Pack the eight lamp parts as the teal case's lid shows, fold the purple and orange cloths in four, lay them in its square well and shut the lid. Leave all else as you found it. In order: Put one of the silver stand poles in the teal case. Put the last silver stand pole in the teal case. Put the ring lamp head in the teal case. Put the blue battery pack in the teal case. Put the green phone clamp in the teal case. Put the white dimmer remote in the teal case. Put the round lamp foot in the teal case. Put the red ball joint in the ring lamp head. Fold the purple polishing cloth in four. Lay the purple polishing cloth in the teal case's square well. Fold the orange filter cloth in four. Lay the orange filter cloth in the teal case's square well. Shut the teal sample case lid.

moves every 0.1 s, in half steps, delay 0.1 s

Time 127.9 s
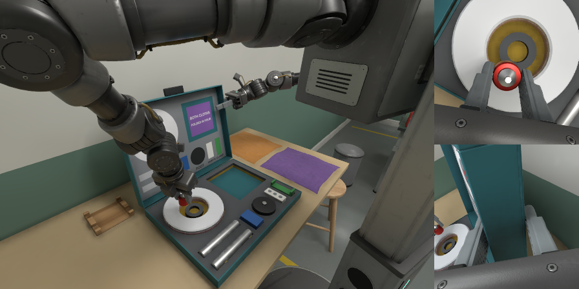C528 R498573472412526460462513592040e621540492 L478615379514594532592500460030e447503321

L523532511e497534530
L508536503e498528523
L503534501e498522519
L500526500e499516516
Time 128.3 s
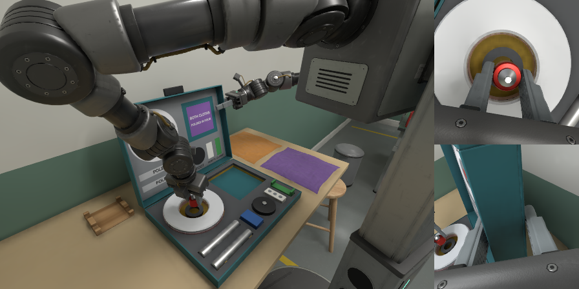C528 R498573472412526460462513592040e621540492 L484621383514594531592500460030e446509327

L500516500
hold
L502502499
hold
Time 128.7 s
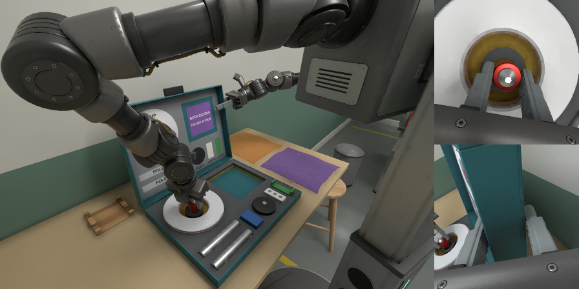C528 R498573472412526460462513592040e621540492 L484625383514594531592500460030e446511330

hold
L499500503
L497502504
L497506504
L501508502
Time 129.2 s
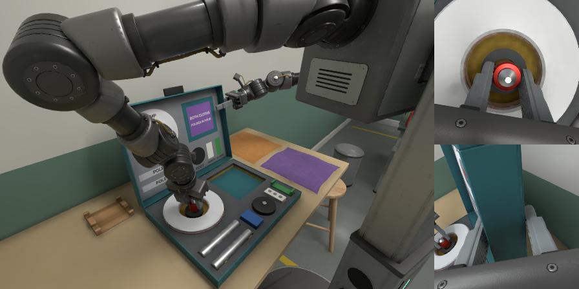C528 R498573472412526460462513592040e621540492 L484625383514594531591500460030e446512330

L502510499
L502510499
L499512498
L500510500
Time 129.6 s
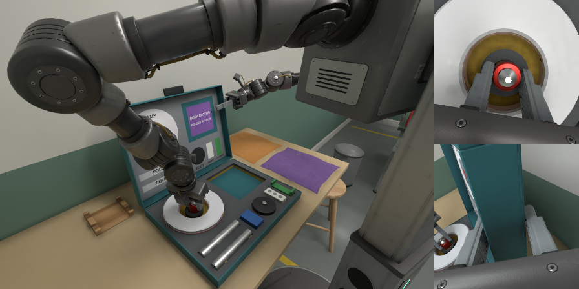C528 R498573472412526460462513592040e621540492 L484627383514594531591500460030e446513331

L500508500
L500506500
hold
hold
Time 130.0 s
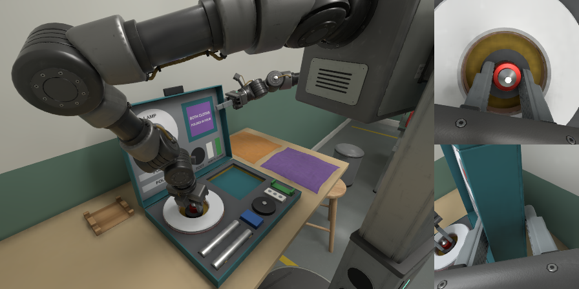C528 R498573472412526460462513592040e621540492 L484629383514594531592500460030e446514332

hold
L502500499500500500512
hold
hold
hold
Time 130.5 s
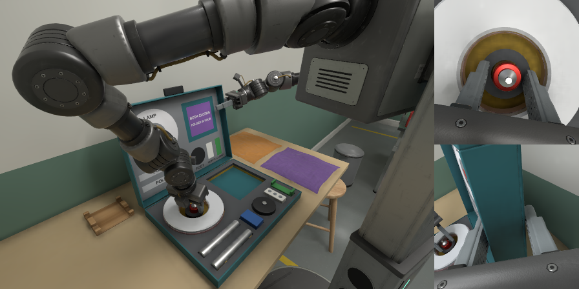C528 R498573472412526460462513592040e621540492 L484629383514594531592500460042e446514332

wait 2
R498500501498500501516 L499494498
R496502502496500500500 L498488496
R496502502 L497478493
L496470491
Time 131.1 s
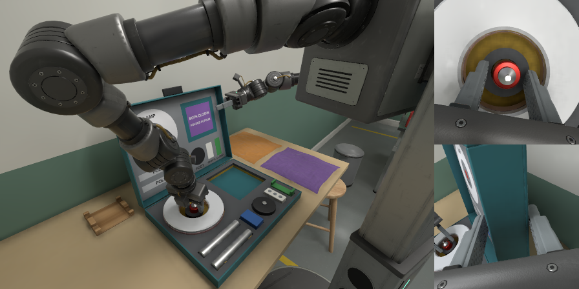C528 R498573472412525459462514591053e621540491 L484628383514594531591500460042e446514332

R506496504 L497460488
R515494508 L503456492
R532490516 L520458510496502502500
R546488522 L541466534495506504500
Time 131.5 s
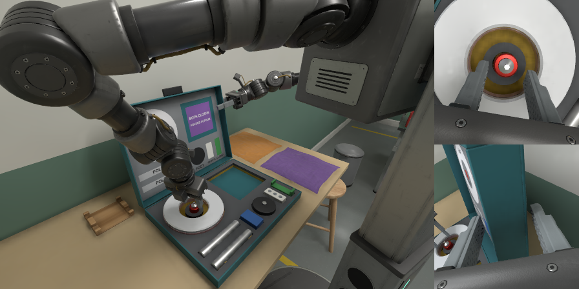C528 R500572473412526459462515591056e623540492 L484620381514594531591500460042e446508326

R560486529 L556480553494508505500
R568490531501500497500 L561492562492510506500e486536595
R577502527506496490500 L564498565491510504500e487538617
R582516523514492482497 L563498567491510504497
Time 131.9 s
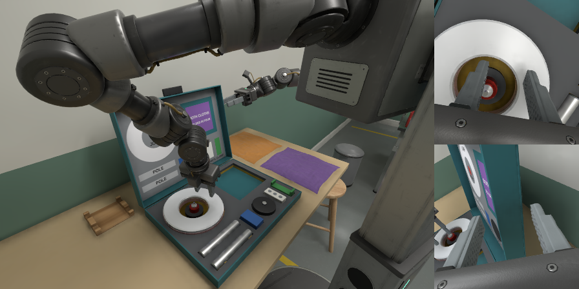C528 R511570478412527460463514592056e632539495 L494617391512596527589501455042e444512336

R585532519520488477500 L564498564491508504500
R586542517525486473496e542448531 L564498564492508506500
R587548516526486470500e534446528 L564498564492508506500
R588548517525486468500e530446526 L564500565492510506500
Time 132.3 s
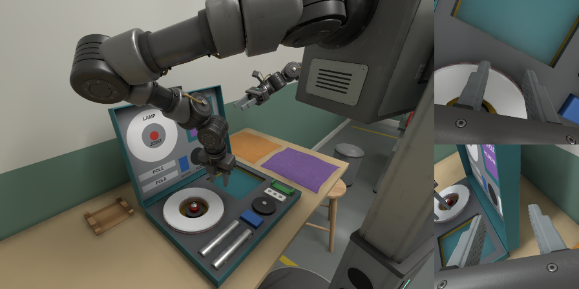C528 R527576481421545459458508590051e642532501 L506617403510597521586501450039e445519361

R590550517525486468500 L564500565492510506500
R590550517526486467496 L563500563492508506500
R589548515527486469500 L563496563491508504500
R588546517527486469500 L563498563491508504500e574494631
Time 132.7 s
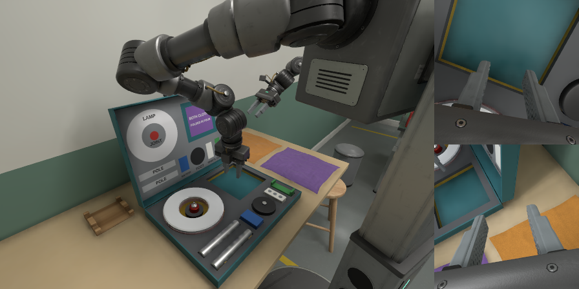C528 R544586485436567462451503587047e648523505 L518617415508599515583502445039e453522391

R590548517525484468500 L564498564492510506500
R591548518525486468496 L564498564494510505500
R591548518526486467500 L564498564494508505500
R591546518527486469500 L564498565493508503497
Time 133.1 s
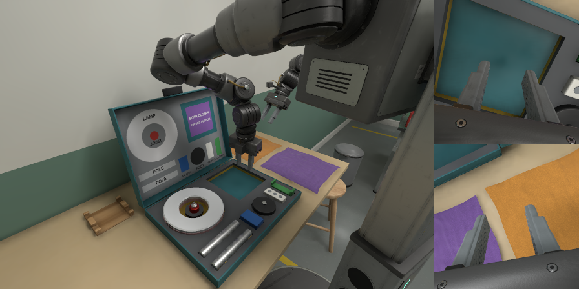C528 R561595488454583469443499582043e651517507 L530616427506599510580502439039e468521414

R589544519527486469500e499472507 L564498564492508506500
R591544518525486468496e498478505 L562498564492510506500
R590542521525486468500e493484503 L563500563492510506500
R590544521526486467500e492494502 L562504564493510503500
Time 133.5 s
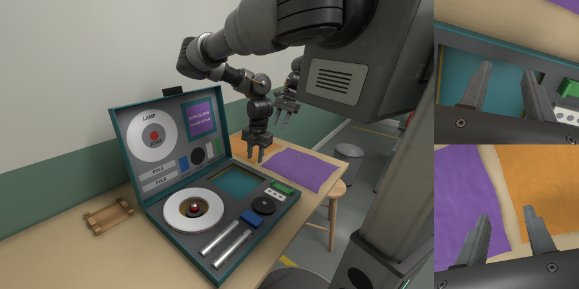C528 R578603492475595481436498577039e651513508 L542616439502600504576501435036e484521428

R583544520527486469500e485498501 L555512555493508503500
R574546515526486470497 L544518545
R559550512519490475500 L534526535499502503500
R542554509513494485500 L527530529
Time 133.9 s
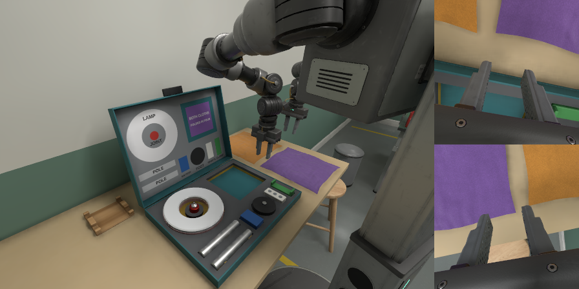C528 R593612495495600496428499570036e649512508 L552619450500600500573500432036e498521436

R527560505505498493500 L525536524
R515562504 L523540520e536520505
R505560502 L518538518500500500500
R500552500 L515534517
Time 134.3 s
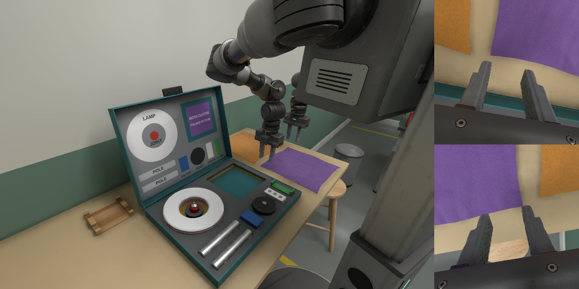C528 R598623496500600500427500569036e648519507 L556626454500600500573500431036e506525438

R499538498 L510526511
R499524498 L507516505
R499512498
hold
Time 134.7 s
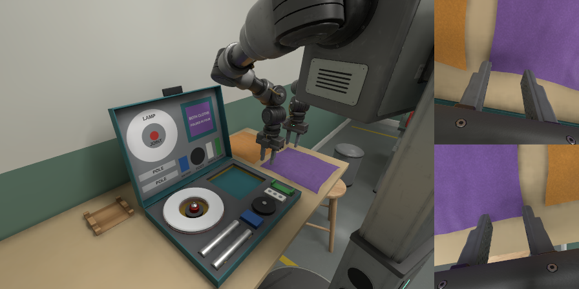C528 R598630496500600500427500569036e647524505 L558630456500600500573500431036e510528438

R500500500 L500500500
hold
hold
E491502
E468508
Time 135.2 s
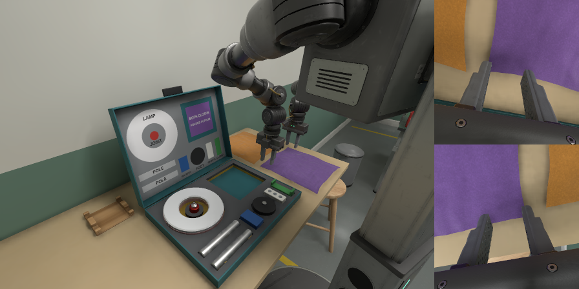C528 R598631496500600500427500569036e647524505 L558630456500600500573500431036e510528438

E435516
E403524
E382528
E379529
